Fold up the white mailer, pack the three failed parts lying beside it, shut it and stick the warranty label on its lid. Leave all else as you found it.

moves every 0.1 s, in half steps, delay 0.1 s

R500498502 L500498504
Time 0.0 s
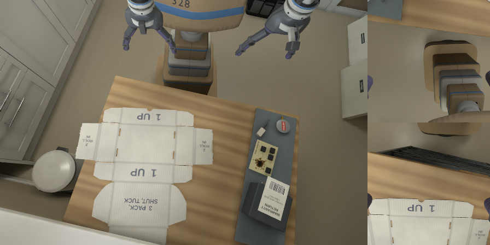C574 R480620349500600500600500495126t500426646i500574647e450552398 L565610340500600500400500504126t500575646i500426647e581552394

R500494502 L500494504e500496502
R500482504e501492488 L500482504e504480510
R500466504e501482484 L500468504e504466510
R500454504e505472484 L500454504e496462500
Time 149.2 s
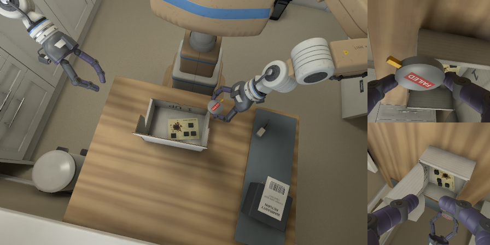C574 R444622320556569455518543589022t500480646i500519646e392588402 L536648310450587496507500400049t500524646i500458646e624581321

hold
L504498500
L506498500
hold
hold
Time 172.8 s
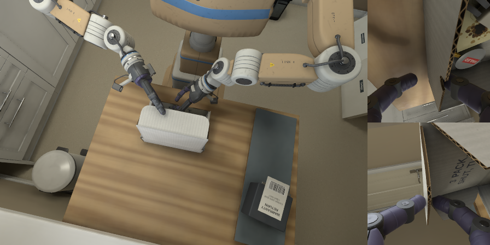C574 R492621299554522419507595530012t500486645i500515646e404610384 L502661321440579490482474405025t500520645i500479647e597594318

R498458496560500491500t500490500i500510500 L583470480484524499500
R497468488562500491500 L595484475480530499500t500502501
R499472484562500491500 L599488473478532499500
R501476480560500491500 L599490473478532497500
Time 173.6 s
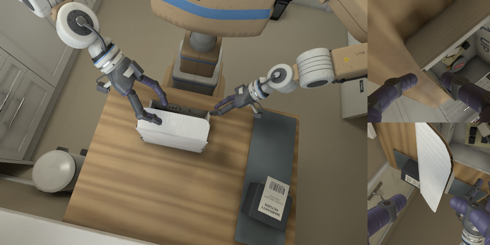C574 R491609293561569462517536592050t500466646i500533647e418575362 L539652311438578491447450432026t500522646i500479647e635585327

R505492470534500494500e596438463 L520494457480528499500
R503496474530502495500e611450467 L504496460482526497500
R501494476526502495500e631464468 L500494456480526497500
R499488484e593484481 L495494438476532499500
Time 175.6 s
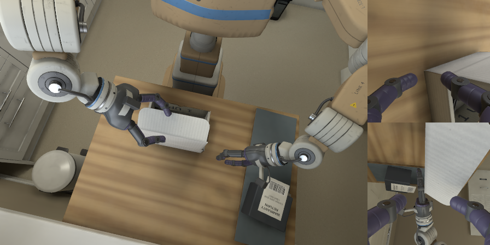C574 R493607284566574487518500598050t500466646i500533647e449559352 L541649267437577498425439525026t500522646i500479647e613579319

hold
R498518504 Lt500497500i500503500
R498534500500502500500 Lt500494500i500505500
R496536504 Li500505500
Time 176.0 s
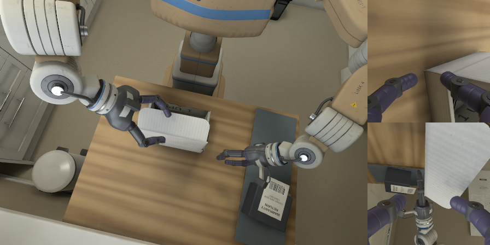C574 R493610284565575488519500598050t500466646i500533647e448560351 L541649267437577498425439525024t500521646i500480647e613579319

R499534514e470526499 Lt500494500i500505500
R503526528e450524508 Lt500497499i500505499
R506518540e442530511 L492500506t500492497i500511496
R506516546 L463510512t500497499i500504499
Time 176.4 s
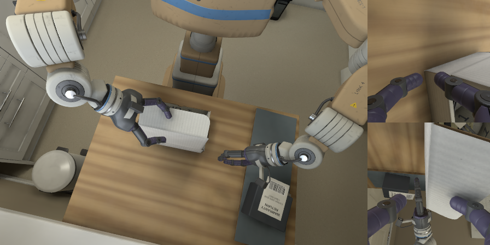C574 R494617287565575487519500598049t500466646i500532646e441566352 L541649267437577498425439525011t500514646i500486646e613579319

R506516544i500501500 L429520517t500501501i500499501
R506522540 L413526518
R506526538 L413526520500500500500
R508528536i500502501 L411524520
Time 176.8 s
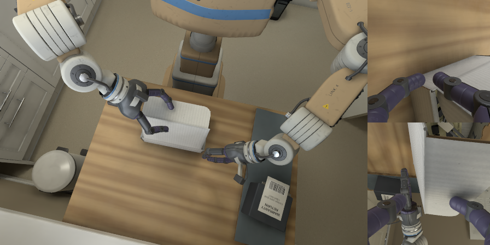C574 R495621295565575487520501598049t500466646i500532646e429573355 L526655270437578498425439525009t500513646i500488646e604582317

R508528534 L415524520
R505530530 L419524522
R505534526 L421520522
R505538524i500502500 L423516526
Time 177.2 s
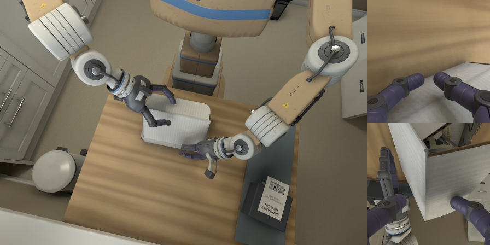C574 R496628301565575487519500598050t500466646i500533647e423579357 L507660273437578499425439525010t500514646i500487647e588587318

R505538520i500501500 L433512525498500500500
R505532514500500500500 L461508524
R502526508 L491500520
R502524504i500497500 L507496512500500500500
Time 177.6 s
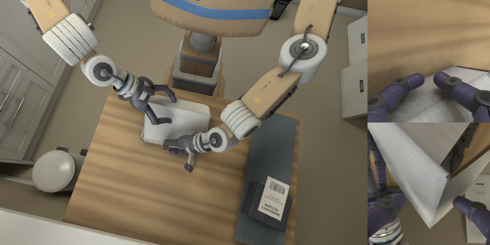C574 R497635304566574487519500598053t500466646i500536647e421585359 L495663278437578498425440526010t500514646i500487647e575591322

R502524500498500500500
R500524498494500502500i500495500
R500524496490502502500i500494500
R502524502482502505500i500493499
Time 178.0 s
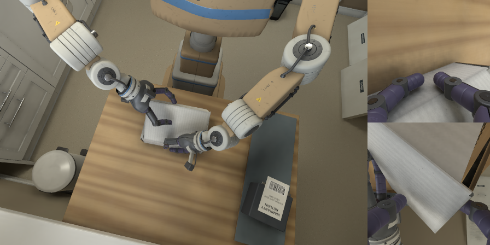C574 R497641304565574486519502598055t500466646i500538647e420589360 L496663278437578499425440526010t500514646i500487647e577590321

R505524512474500505500i500491499
R505524516468500506500
R505524516468500508500i500490499 Li500499500
R505524514468502508500i500490499
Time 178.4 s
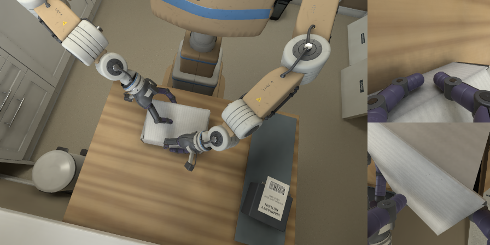C574 R497646307563573472519520596054t500466646i500537647e415594364 L496663278437578499425440526010t500514646i500487647e576590321

R505526514468502506500i500490499
R505526512468500506500i500490499
R502526510470500507500
R500514504480502505500
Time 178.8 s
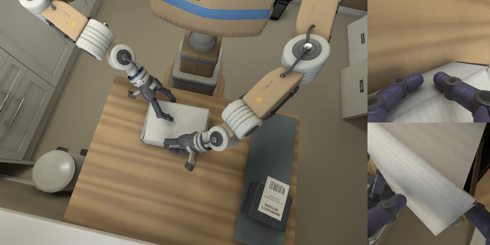C574 R498652310560568457517541589050t500466646i500533646e411601370 L496663278437578499425440526011t500514646i500486647e576590321

Ri500492500
Li500501500
Lt500501500
R502498496i500493500
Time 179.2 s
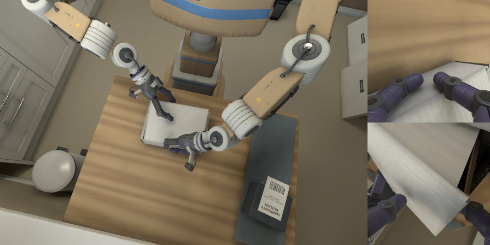C574 R498653310559566453517546587049t500466646i500532646e410604373 L496663278437578499425440526011t500514646i500486647e576590321

Rt500497500i500497500 Lt500505500i500497500
R502498506506500500500t500492500i500504500 Lt500512500i500490500
R505498518518500497500i500505500 Lt500513500i500488500
R507502524526500495500i500507500 Lt500512500i500489500
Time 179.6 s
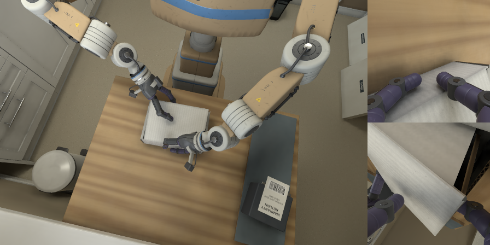C574 R498653311559567456518543589054t500461646i500532646e410604372 L496663278437578499425440526022t500520646i500482647e576590321

R507508524530500495500i500508501 Li500492500
R507514520532500494500i500510501 L510480496i500498500
R507518516530500495500i500505500 L521460487t500494499i500509498
R504518510520500495500t500503501i500501500 L537444488t500486497i500520494
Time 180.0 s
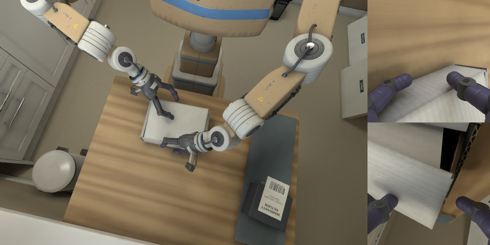C574 R499656316562573471520522596068t500456646i500541647e412602370 L497661277437578499425440526039t500529646i500473647e577589321

R504516508512498497500 L552434493t500496500i500502500
R502510506t500504501 L564436505t500498500i500503500
Rt500504500 L575442516t500504502i500492503
R502492502496500502500 L585452528
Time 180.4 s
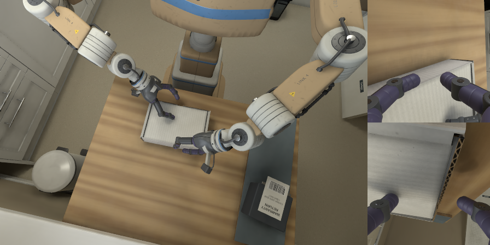C574 R499658317564573476519515597068t500457646i500541647e413603369 L508648277437578498425440526022t500521645i500482645e589580318

R502478502490500504500 L588462534
R502476502490500502500 L561478527
R500486502t500499500 L527490515
Rt500498500 Li500499500
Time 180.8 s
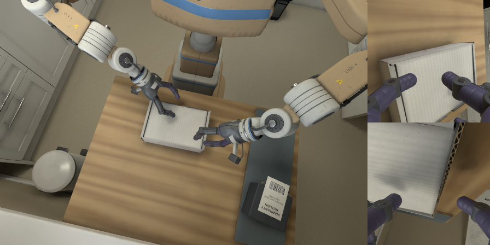C574 R499655317563573472519520596064t500460646i500541647e412602369 L523641282437578498425439526028t500523646i500478646e610575318

hold
L500498502
hold
R502496502
R504494500
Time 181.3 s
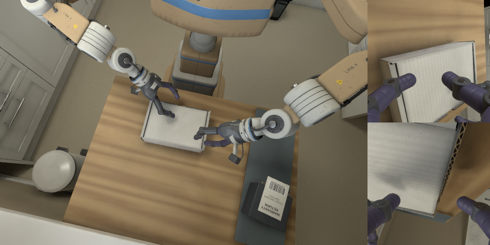C574 R499655317563573473519520596065t500459646i500541647e412602369 L523642282437578499425440526029t500523646i500478646e610575319

hold
R502496500
hold
hold
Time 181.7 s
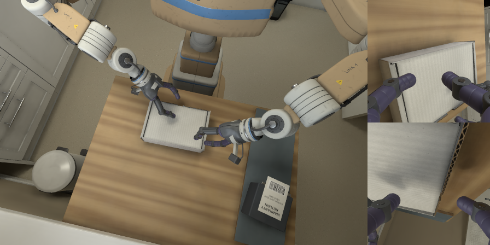C574 R500655316563573473519520596065t500459646i500541647e412601369 L523642282437578499425440526029t500523646i500478646e610575319

R500482502494500502500t500505500i500495500 L539484518
R498470500486498505500t500512500i500488500 L577472528500498504500
R489472489479484511500t500512500 L593480512509486516500
R475480473475468519500t500512500i500488500 L591498486515472527500
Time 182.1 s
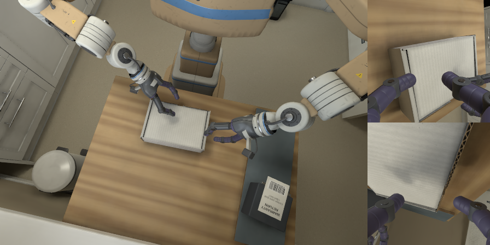C574 R499651316562572469516527595051t500466646i500534647e412600369 L533638285435576497426437524029t500523646i500478646e619574321

R466484464475462523500t500513500i500487500 L587508470520464533500
R464486462475462523500t500513500i500487500 L585506468520464533500
R464484464473460523500t500511500i500487500 L585506470520464535500
R464484466473460523500t500507498i500490497 L581504470518464535500
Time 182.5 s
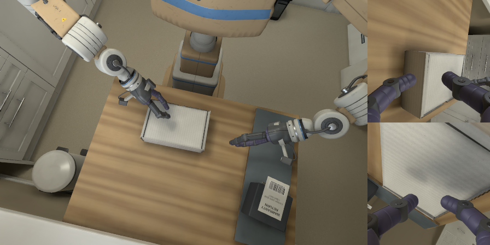C574 R492648307558577472484545588022t500482646i500520647e412594367 L551639278421560488440420496029t500523646i500478646e640583330

R464484466473462523500t500503499i500495499 L581504470518464533500
R464484464473460523500t500506498i500491497 L585506470520464533500
R464486466473460523500t500499501i500502501 L583514468516466533500
R466486468475464521500t500503499i500495498 L578522464508470532500
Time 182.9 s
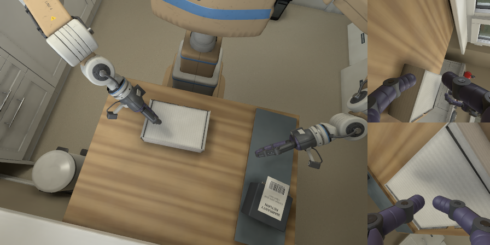C574 R484646299553580473451555568005t500488645i500511645e415587364 L569641271413541473466410471029t500523646i500477646e652592340

R477490481483476515500t500498501i500503501 L574532462499480526500
Ri500502501 L566540463491490518500
Rt500498501 L558548461485494513500
L550548464482498509500
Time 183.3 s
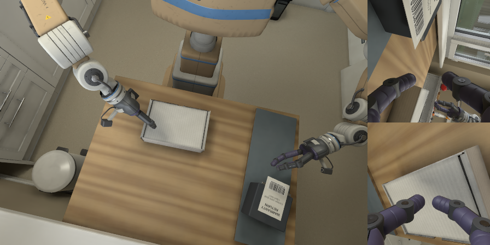C574 R480644295550582472438556554008t500487646i500512646e417583362 L585648262411525461486406470029t500523646i500477646e654601344

L529532481488500505500
L508510496
hold
hold
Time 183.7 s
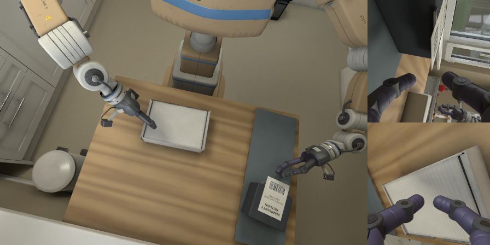C574 R480644295550582472438556554010t500487646i500513646e417583362 L591654258411520460489403476029t500523646i500477646e647609342

hold
hold
R498498502
R496498502 L496494502
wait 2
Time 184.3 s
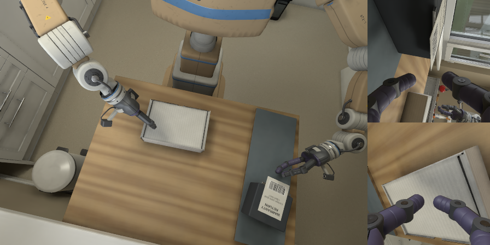C574 R480645295550582472438556554010t500487646i500513646e417583362 L590654258411520459489403476029t500523646i500477646e647609342

hold
L483498483500498500500t500495500i500505500
L470500465
L470500465t500495500
L481496475t500495500i500505500
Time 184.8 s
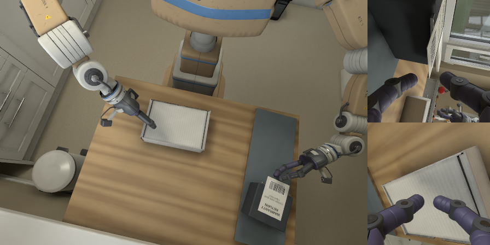C574 R480644295550582472438556554010t500487646i500513646e417583362 L587655254411520459490403476023t500520646i500480647e643611338

R500498504 L489496489t500495500i500505500
Lt500495500i500505500
Lt500495500i500505500
Lt500495500i500505500
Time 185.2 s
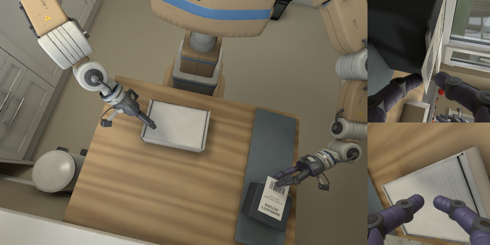C574 R480645295550582472438556554010t500487646i500513646e417583362 L585655250411520459489403476012t500514646i500486647e638612335

Lt500495500i500505500
Lt500495500i500505500
Lt500495500i500505500
Lt500499500i500501500
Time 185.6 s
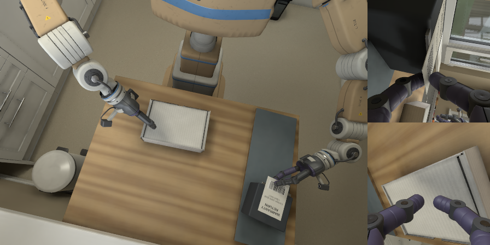C574 R480645295550582472438556554010t500487646i500513646e417583362 L585655250411520459489403476000t500508646i500491647e638612335

Lt500495497i500508496
Lt500491495i500515492
Lt500488493i500519490
Li500517491
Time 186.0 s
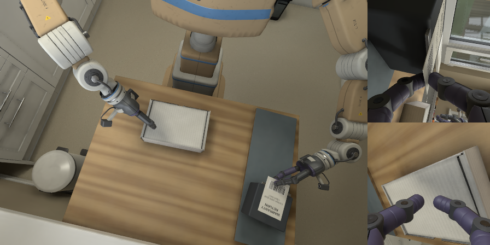C574 R480645295550582472438556554010t500487646i500513646e417583362 L585655250411520459489403476000t500506646i500493646e638612335

Lt500488494i500517491
L500496504
hold
hold
L502482506
